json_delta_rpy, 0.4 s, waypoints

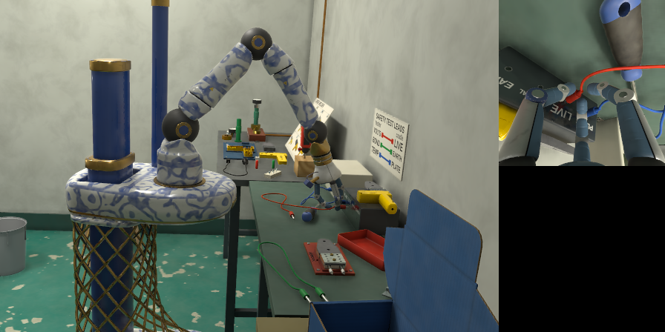R 540 140 47, 32 9 -94, -38 92 -4, 21, tips 0 -19 146, 16 9 146, -16 9 146. Base. Camera 518 -1493 573, -16 96 -25, 98 17 5

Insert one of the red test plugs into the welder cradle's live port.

{"arm": {"position": {"x": -2.7, "y": -0.6, "z": -2.5}, "rotation": {"roll": 0.2, "pitch": -2.1, "yaw": 1.0}, "grip": 0.09, "thumb": {"thumb_x": 0.0, "thumb_y": -0.6, "thumb_z": 0.0}, "index": {"index_x": -5.2, "index_y": -3.3, "index_z": 1.0}, "middle": {"middle_x": 6.4, "middle_y": -3.8, "middle_z": 0.8}}, "base": {"forward": -0.1, "left": 0.0, "turn_left": 0.0}}
